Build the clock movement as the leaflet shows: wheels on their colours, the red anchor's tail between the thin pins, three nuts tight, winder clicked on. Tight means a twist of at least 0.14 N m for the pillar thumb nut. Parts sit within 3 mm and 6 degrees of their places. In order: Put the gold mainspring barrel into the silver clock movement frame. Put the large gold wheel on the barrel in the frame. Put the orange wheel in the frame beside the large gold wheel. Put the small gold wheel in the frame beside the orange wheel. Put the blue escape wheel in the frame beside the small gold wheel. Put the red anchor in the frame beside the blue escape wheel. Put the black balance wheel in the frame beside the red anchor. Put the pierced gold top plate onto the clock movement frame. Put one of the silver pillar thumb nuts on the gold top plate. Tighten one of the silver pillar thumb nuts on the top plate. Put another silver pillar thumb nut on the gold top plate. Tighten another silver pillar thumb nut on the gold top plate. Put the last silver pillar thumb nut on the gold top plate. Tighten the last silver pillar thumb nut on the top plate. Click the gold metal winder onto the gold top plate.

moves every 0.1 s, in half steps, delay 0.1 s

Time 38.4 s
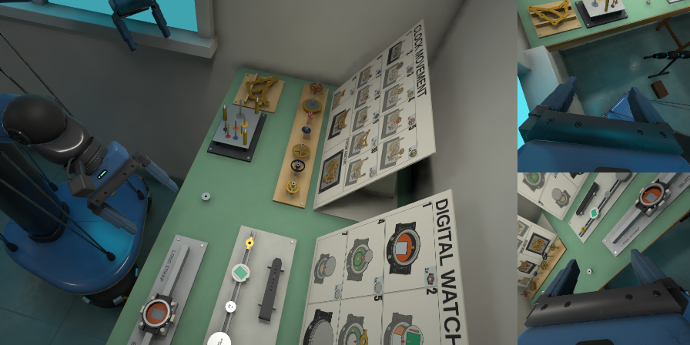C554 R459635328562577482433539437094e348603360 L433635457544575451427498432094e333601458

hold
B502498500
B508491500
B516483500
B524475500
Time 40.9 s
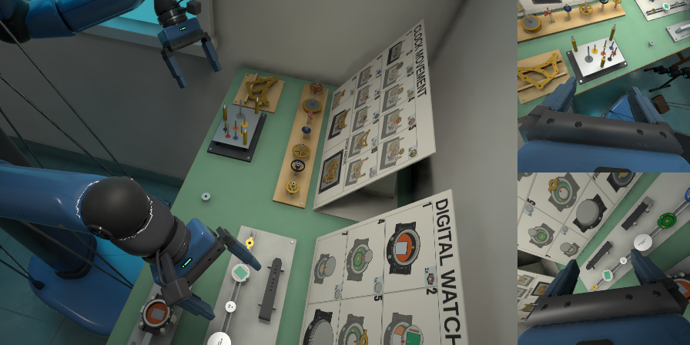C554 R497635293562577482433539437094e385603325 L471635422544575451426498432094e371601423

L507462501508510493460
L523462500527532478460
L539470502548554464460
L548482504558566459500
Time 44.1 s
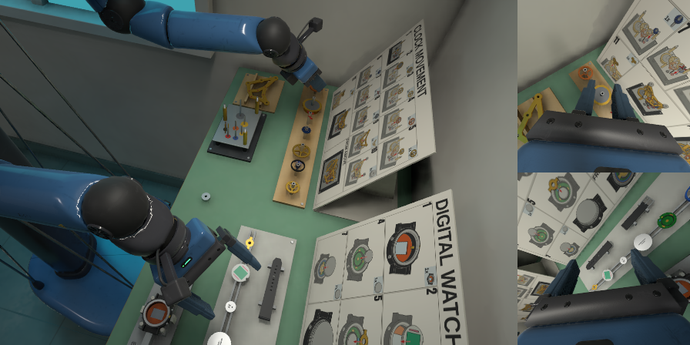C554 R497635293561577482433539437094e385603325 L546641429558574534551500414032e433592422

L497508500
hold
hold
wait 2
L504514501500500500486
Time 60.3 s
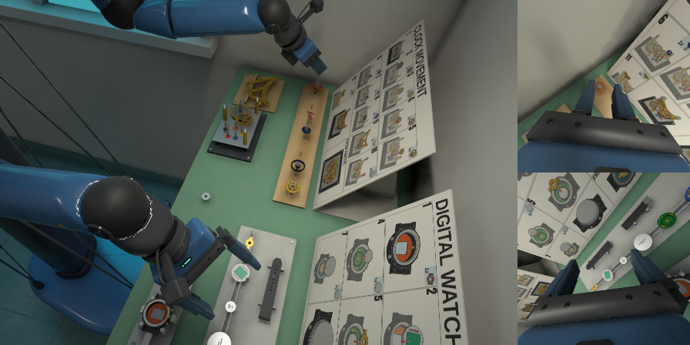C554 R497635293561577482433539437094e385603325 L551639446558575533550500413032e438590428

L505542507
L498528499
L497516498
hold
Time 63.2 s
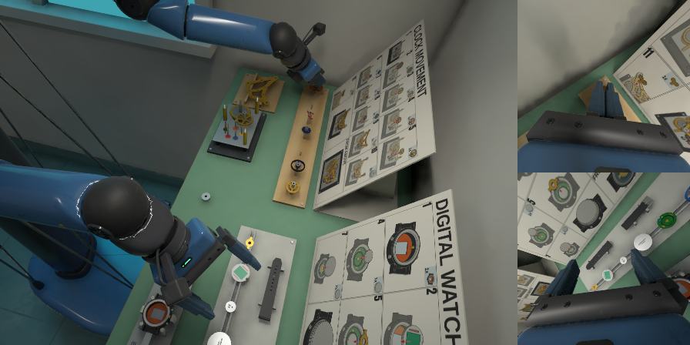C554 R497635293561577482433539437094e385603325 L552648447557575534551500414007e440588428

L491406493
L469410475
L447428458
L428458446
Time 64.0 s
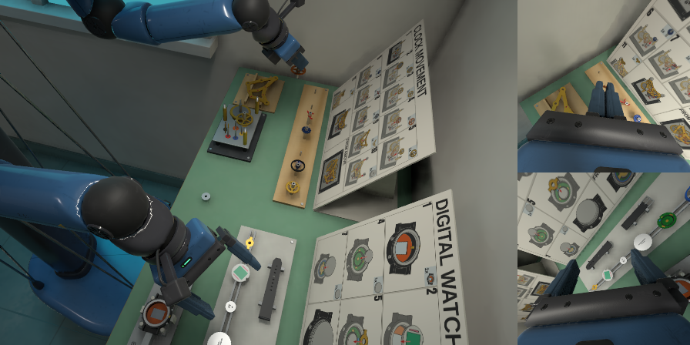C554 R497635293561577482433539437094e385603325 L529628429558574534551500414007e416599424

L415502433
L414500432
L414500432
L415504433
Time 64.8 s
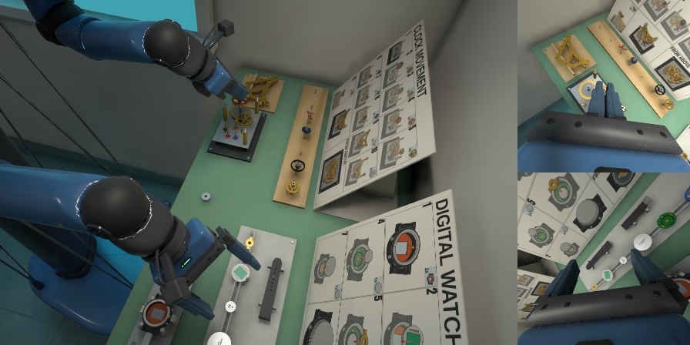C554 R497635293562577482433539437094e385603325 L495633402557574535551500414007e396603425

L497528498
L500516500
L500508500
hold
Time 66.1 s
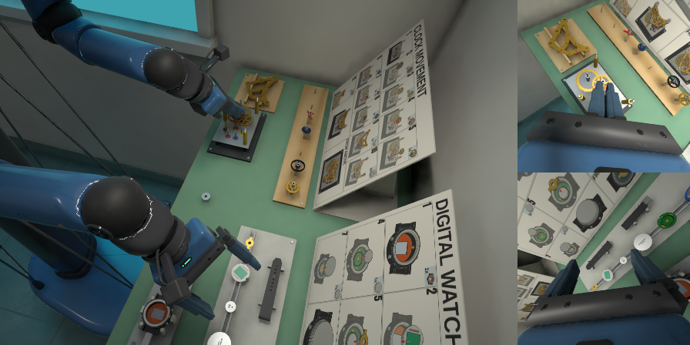C554 R497635293561577482433539437094e385603325 L495644402557574534551500414007e395603426

L498518499
L498510499
hold
hold
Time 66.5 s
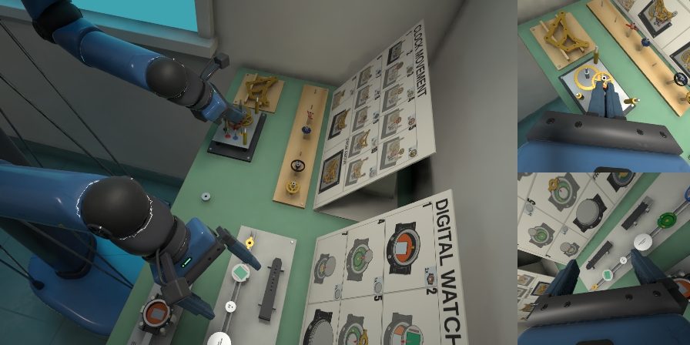C554 R497635293561577482433539437094e385603325 L495646402558574534551500414007e395603426

L500500500500500500510
L500500500500500500506
hold
hold
hold
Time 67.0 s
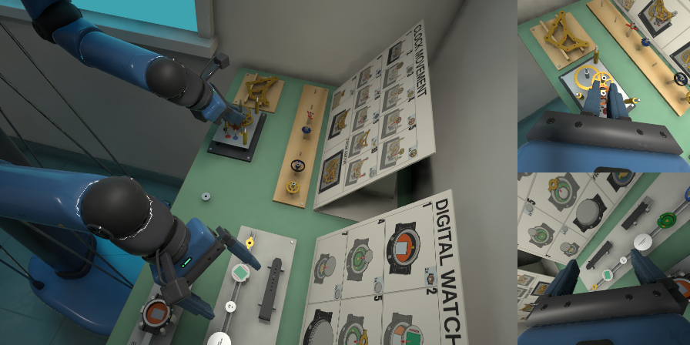C554 R497635293561577482433539437094e385603325 L495646402558574534551500414017e395603426

hold
hold
hold
L500484500
L500464500500500500519
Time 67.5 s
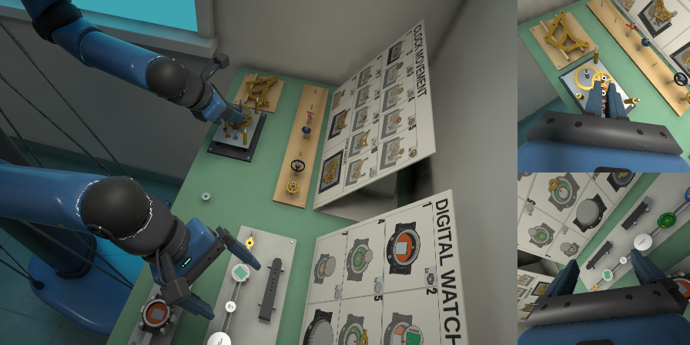C554 R497635293561577482433539437094e385603325 L495646402558574534551500414013e395603426

L506442492
L515432481500502500500
L535452456500504500500
L553482432500504500500
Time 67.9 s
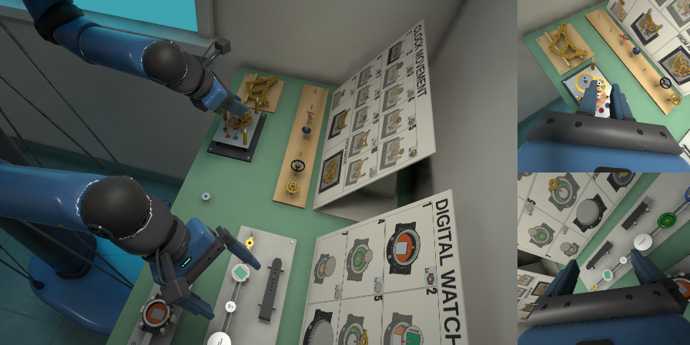C554 R497635293562577482433539437094e385603325 L497634399558574533550500413032e400603422

L562500421500504500500
L563504417500506500500
L562504419
L560504420500504500500
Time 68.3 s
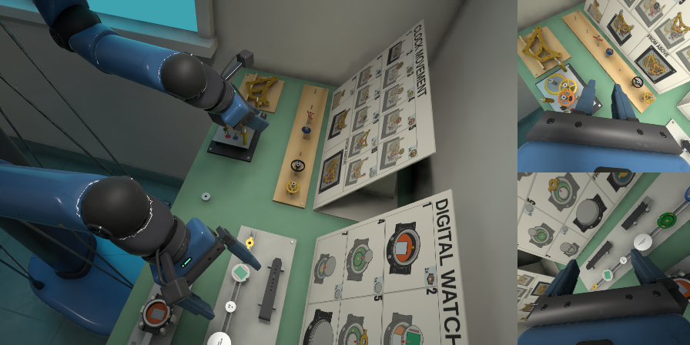C554 R497635293561577482433539437094e385603325 L513634379559574532547500412032e415597410

L559504422500506500500
L559506422497506500500
L554518428497506500500
L547532440498506499500
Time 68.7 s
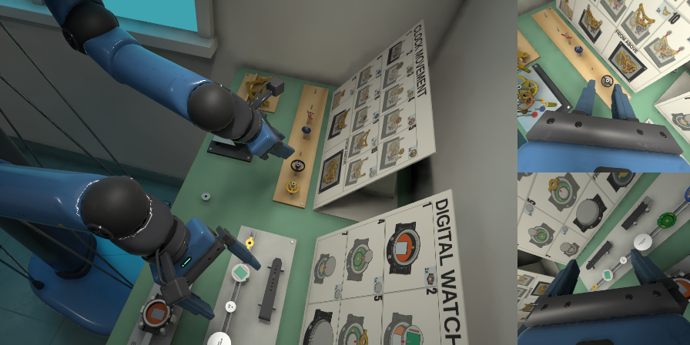C554 R497635293561577482433539437094e385603325 L524635364560574530544500410032e429587396

L530540462
L511542483
L502534497
L499522502
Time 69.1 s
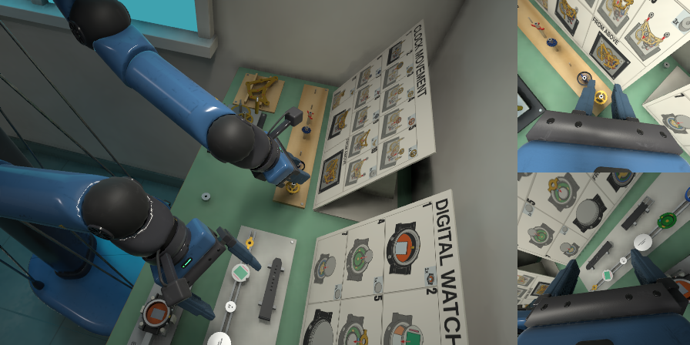C554 R497635293561577482433539437094e385603325 L530645357561574529543500410032e435581391

L499512502500502500500
hold
hold
hold
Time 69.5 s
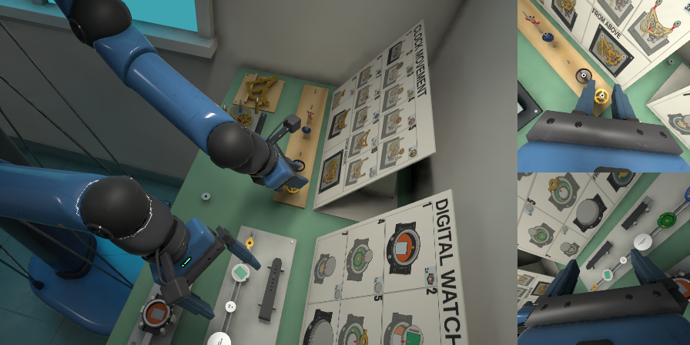C554 R497635293561577482433539437094e385603325 L530646358561574528542500409032e435581391

L500500500
hold
hold
L500512500500500500486
L498524499
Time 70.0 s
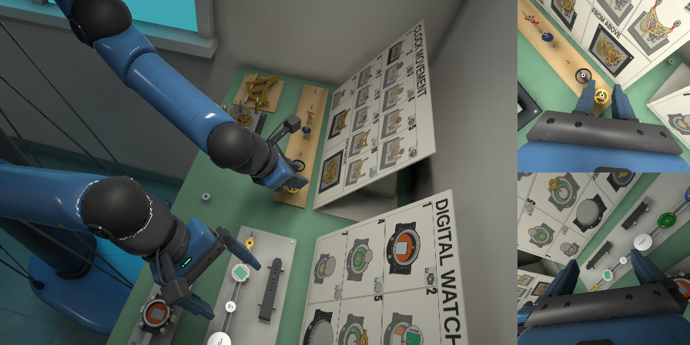C554 R497635293561577482433539437094e385603325 L530647357561574528542500409032e436580390

L498524499
L500518500
L500510500
L500506500
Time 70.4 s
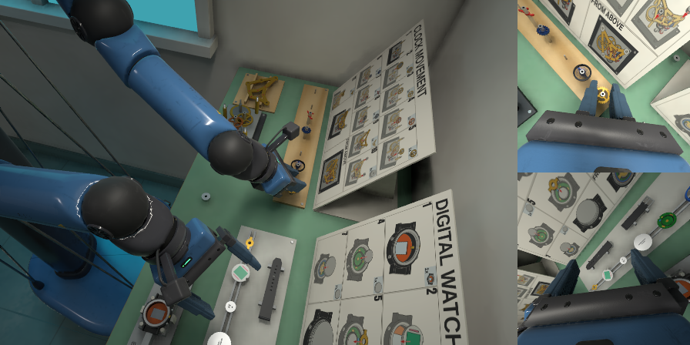C554 R497635293561577482433539437094e385603325 L530651357561574528542500409018e437578389

hold
hold
L500498500499500502482
hold
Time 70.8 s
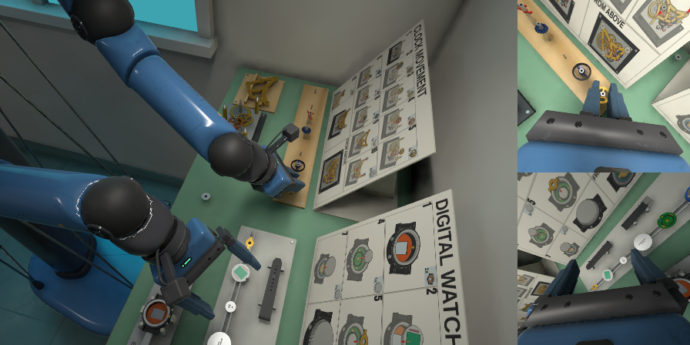C554 R497635293561577482433539437094e385603325 L530652357561574528542500409011e438578389

hold
hold
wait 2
L499484502
L499464502
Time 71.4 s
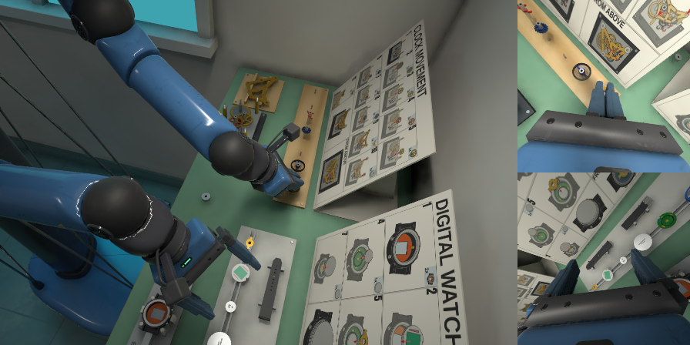C554 R497635293561577482433539437094e385603325 L530650357560575528542500409007e437579390

L499438502
L495418506
L483414522
L469424542
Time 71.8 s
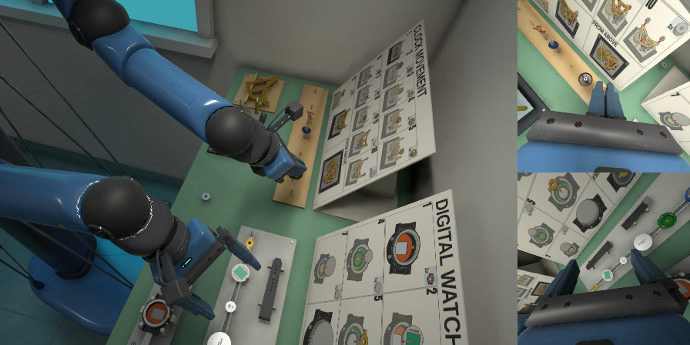C554 R497635293561577482433539437094e385603325 L527632360560575527541500409007e431585395

L456450562
L446476575
L440492580
L440498580
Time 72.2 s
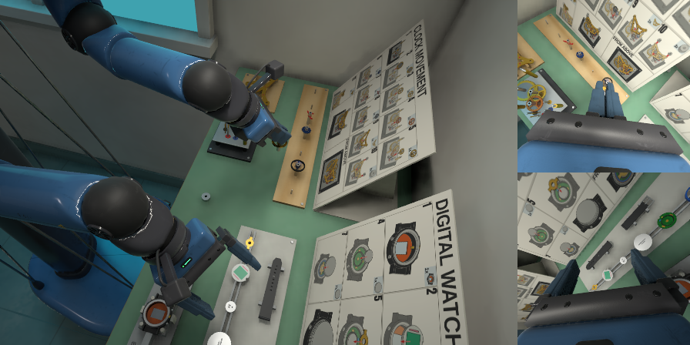C554 R497635293561577482433539437094e385603325 L517627374560575527541500409007e419596407

L441500581
L441502581
L443512575
L451520566
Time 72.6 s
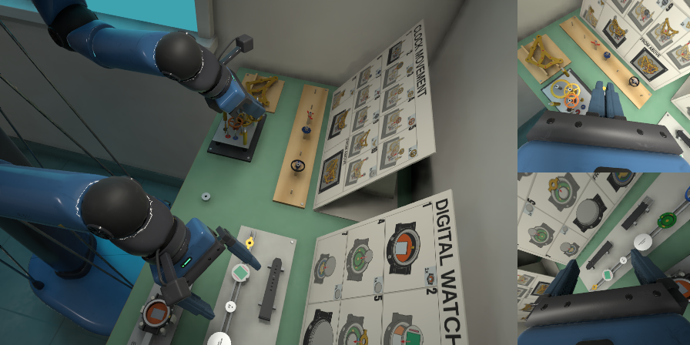C554 R497635293562577482433539437094e385603325 L504628391560575527541500409007e404602420

L468532544
L485540519
L496534505
L500522500
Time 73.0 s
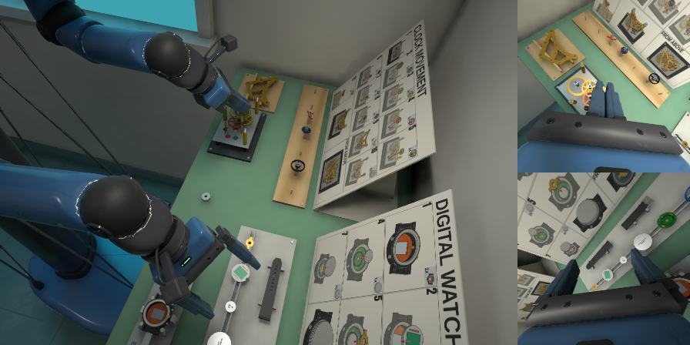C554 R497635293561577482433539437094e385603325 L499636397560575528542500409007e398603424

L500512500
hold
hold
hold
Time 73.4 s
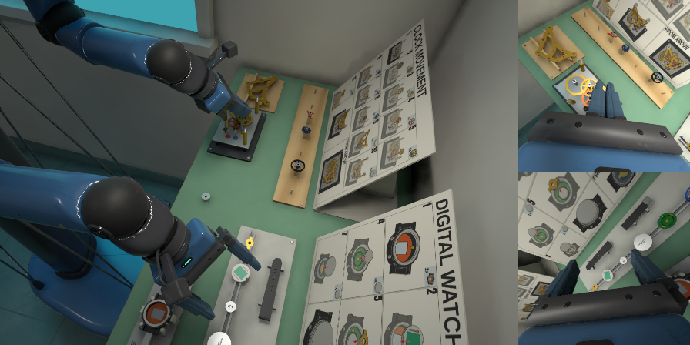C554 R497635293561577482433539437094e385603325 L499637397560575528542500409007e398603424

hold
hold
L500506500
L500512500
L500516500
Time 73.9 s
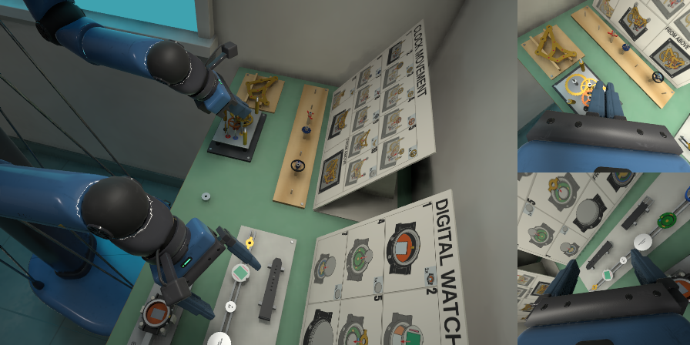C554 R497635293561577482433539437094e385603325 L499638397560575528542500409007e397603425

L498516499
L498522499
L500526500
L499524502
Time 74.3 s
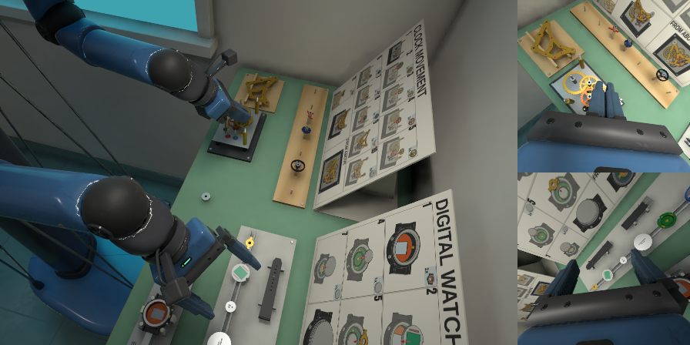C554 R497635293561577482433539437094e385603325 L499644397560575528542500409007e397603425

L499518502
L500510500
hold
hold
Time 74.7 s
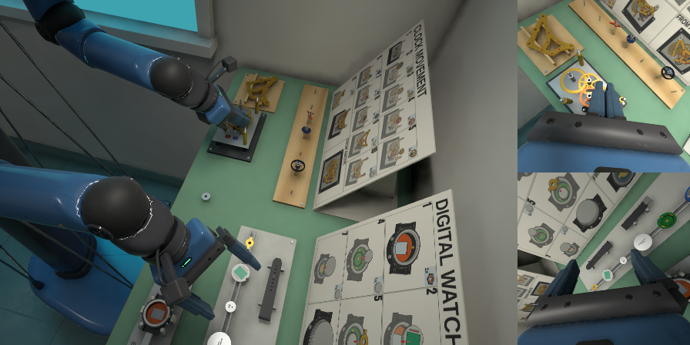C554 R497635293561577482433539437094e385603325 L499646397560575528542500409007e397603425

L500500500500500500510
L500500500500500500506
hold
hold
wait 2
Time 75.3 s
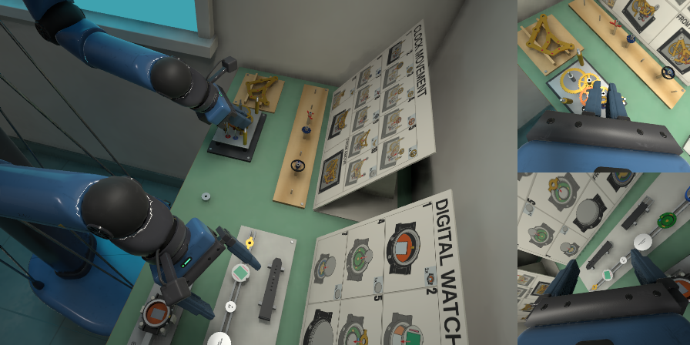C554 R497635293561577482433539437094e385603325 L499646397560575528542500409013e397603425

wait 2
L500480500
L503460500500500500519
L519442502500504500500
L543436503500508500500
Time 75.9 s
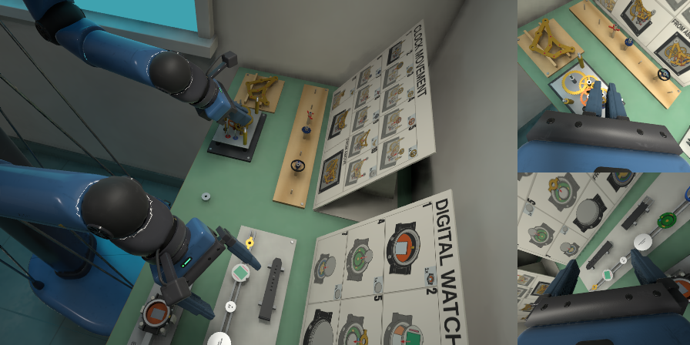C554 R497635293562577482433539437094e385603325 L501638397561575527541500409014e398603424

L573462507500510500500
L598492508501512498500
L608506509501514498500
L609508510500514500500
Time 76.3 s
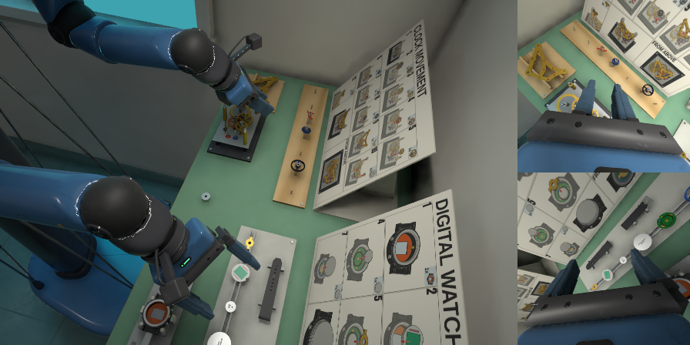C554 R497635293561577482433539437094e385603325 L520634399563574522532500405032e411600420

L605514509498514499500
L593524507498514499500
L560538504500510500500
L530548501500506500500
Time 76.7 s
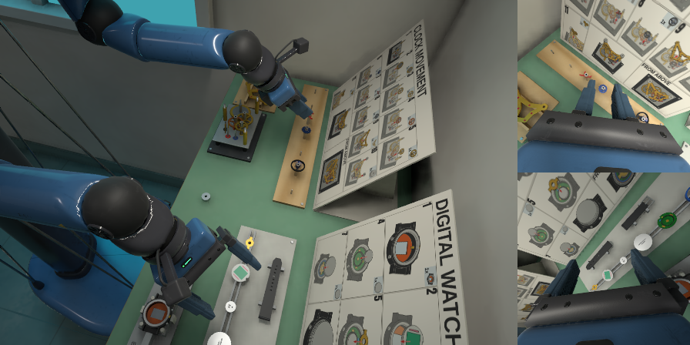C554 R497635293561577482433539437094e385603325 L540639401565575516523500403032e426595417

L510542500
L500528500
L498514499
L498508499
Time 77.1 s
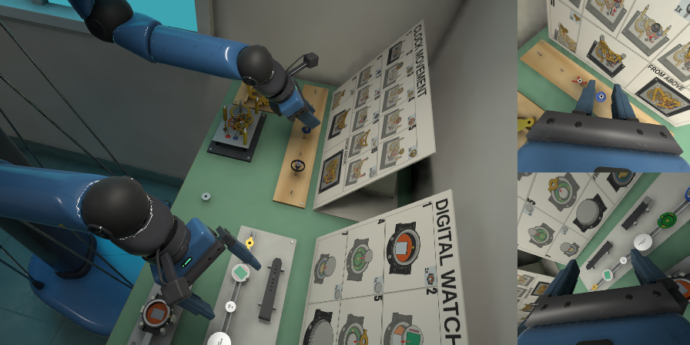C554 R497635293561577482433539437094e385603325 L541646401565575515522500403032e428594417

L500502500
hold
hold
L500510500500500500486
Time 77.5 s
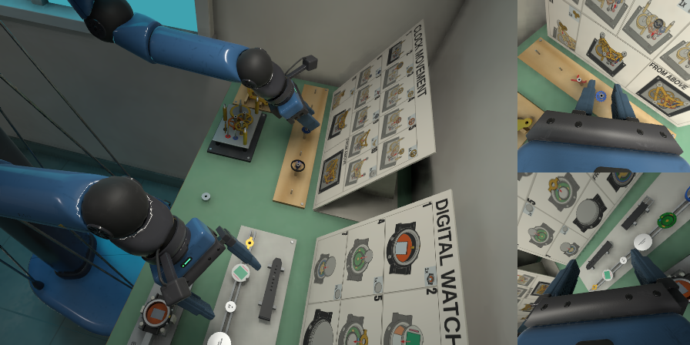C554 R497635293561577482433539437094e385603325 L541646401565575515522500403032e428594417

L497520500
L497520500
L500516500
hold
